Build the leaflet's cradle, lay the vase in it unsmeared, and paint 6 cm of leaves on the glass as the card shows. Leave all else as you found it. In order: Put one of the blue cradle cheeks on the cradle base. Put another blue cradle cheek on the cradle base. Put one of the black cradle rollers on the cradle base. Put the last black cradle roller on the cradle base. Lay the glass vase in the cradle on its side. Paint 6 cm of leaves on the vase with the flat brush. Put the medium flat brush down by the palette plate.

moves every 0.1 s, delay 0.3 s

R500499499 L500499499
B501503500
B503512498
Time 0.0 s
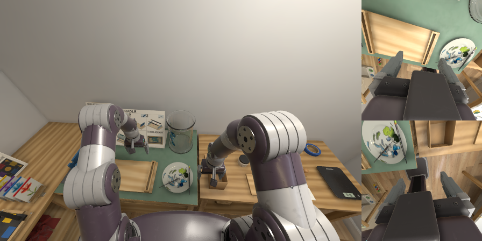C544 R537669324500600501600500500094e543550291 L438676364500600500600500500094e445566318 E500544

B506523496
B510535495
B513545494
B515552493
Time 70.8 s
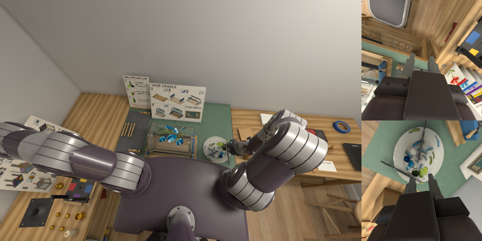C560 R581723323481595525420470552034e587601303 L401713281500600501400500492036e386588284 E506560

R514511496493478495500
R509507497495485497500
R504503498497492498500
hold
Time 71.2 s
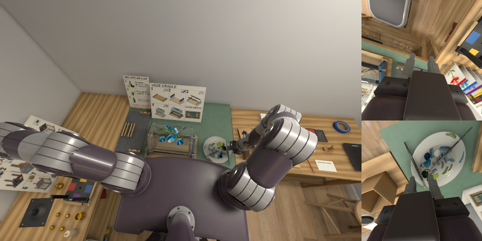C560 R589730321488599506402487515034e592604312 L401713281500600501400500492036e386588283 E506560

hold
hold
hold
hold
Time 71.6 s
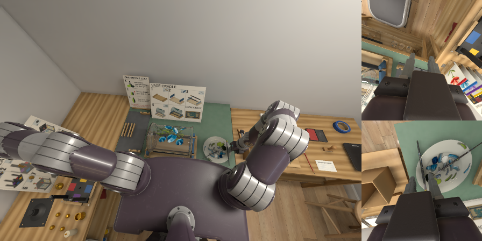C560 R590731321490600501401490505034e592605315 L401713280500600501400500492036e386588283 E506560

R499500501
hold
hold
R500500499500500500497
R500504499
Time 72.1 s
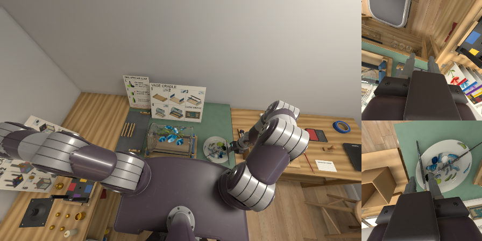C560 R590731321490600501401490505034e592605315 L401713281500600501400500492036e386588283 E506560

R500509499500501500494
R499515499
R498520499500501500495
R498521499500501500500
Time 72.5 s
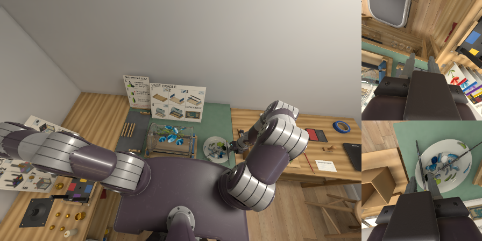C560 R590732321490600501401490505031e592606315 L401713281500600501400500492036e386588284 E506560

R498519499500501500500
R499514499
R500509500501501500500
R500505500
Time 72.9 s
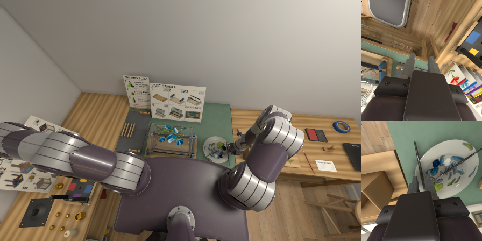C560 R589741321490599500401490507020e591616316 L401713281500600501400500492036e386588283 E506560

R500503500
R500501499
hold
hold
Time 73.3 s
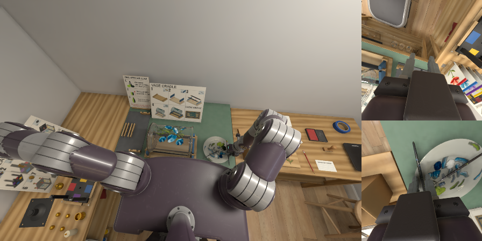C560 R588745321490599501401490508020e591619315 L401713281500600501400500492036e386588283 E506560

R500501500500500500497
R500501500500501500493
R500501500
R500501500
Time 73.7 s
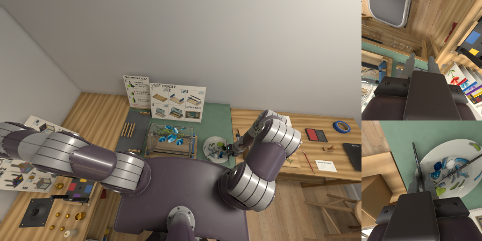C560 R588746321490599501401490508017e591619315 L401713281500600501400500492036e386588284 E506560

hold
hold
R500500499500500500487
hold
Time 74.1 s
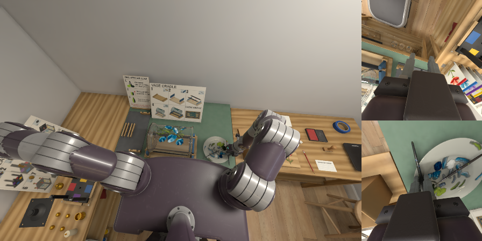C560 R588746321490599501401490509013e591620315 L401713281500600501400500492036e386588283 E506560

R501501499
hold
hold
R501497499
R501493499
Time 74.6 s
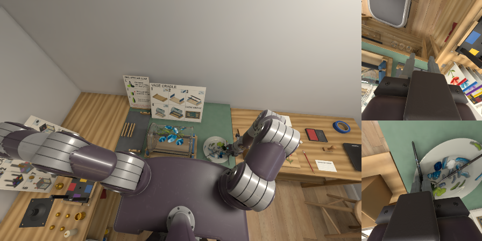C560 R588746321490599501401490509009e591620315 L401713281500600501400500492036e386588284 E506560

R501486500500500501500
R499482500500501502500
R493485500501505506500
R487490501501508510500
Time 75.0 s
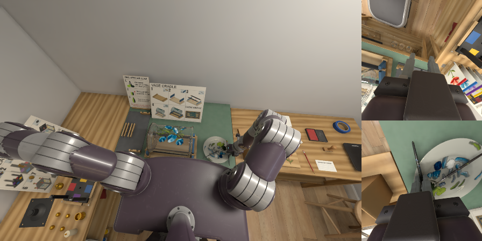C560 R588744321490599501401490509009e591617315 L401713281500600501400500492036e386588283 E506560

R483492502500510513500
R482493501499510514500
R483494501498510513500
R482494501498510513500
